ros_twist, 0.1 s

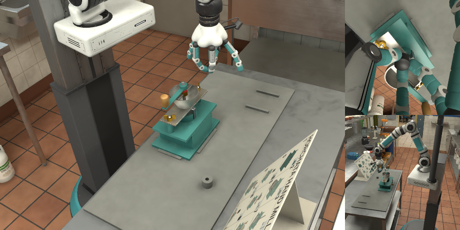R 533 95 259, 0 0 -100, 20 -98 0, 15, tips 0 -16 146, 89 -29 145, 9 13 146, -9 13 147, -92 -30 144. Base. Camera 1179 -685 883, -57 53 -63, 72 69 -8

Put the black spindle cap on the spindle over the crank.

twist: {linear: {x: -0.081, y: -0.203, z: 0.035}, angular: {x: 0.00, y: 0.00, z: 0.00}}
gripper: {position: 0.012}
thumb: {thumb_x: 0.000, thumb_y: 0.000, thumb_z: 0.000}
index: {index_x: 0.000, index_y: 0.000, index_z: 0.000}
middle: {middle_x: 0.000, middle_y: 0.000, middle_z: 0.000}
ring: {ring_x: 0.000, ring_y: 0.000, ring_z: 0.000}
little: {little_x: 0.028, little_y: 0.006, little_z: 0.011}
cmd_vel: {linear: {x: 0.000, y: 0.000}, angular: {z: 0.00}}
